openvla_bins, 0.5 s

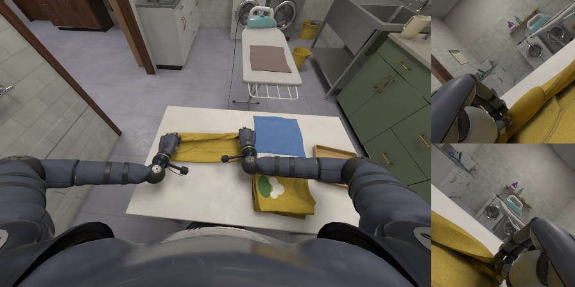R 131 -39 738, 6 -9 99, -2 -100 -9, 0, tips 15 46 121, 20 58 126, 4 55 124, -12 51 122, -28 53 110. L -181 -9 707, 6 -9 99, -14 99 10, 0, tips 17 -46 121, 18 -60 126, 4 -54 124, -13 -51 122, -28 -53 110. Base. Head 0 57. Camera 631, 0 -54 -84

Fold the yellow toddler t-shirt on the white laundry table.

128 126 128 128 128 128 0 126 112 136 128 137 132 128 134 130 128 133 128 128 132 128 128 124 132 128 128 128 0 126 144 136 129 118 132 127 123 130 128 123 128 128 124 128 128 128 128 128 128
